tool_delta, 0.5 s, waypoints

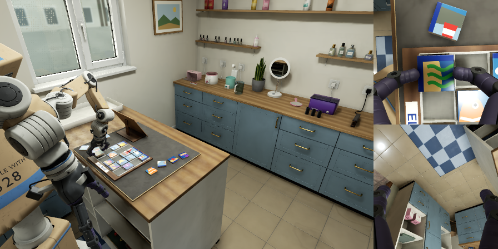R -198 426 352, 28 96 6, -20 0 98, 126, tips 0 -74 146, 0 74 147. L -539 790 1116, -30 91 27, 67 0 74, 43, tips 0 30 130, 0 -29 131. Base. Camera 1675, 0 47 88, 100 0 0

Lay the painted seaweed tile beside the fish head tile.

R500500500500500500500i500500500 L496502513500500500485t500486494i500522490 B500500500
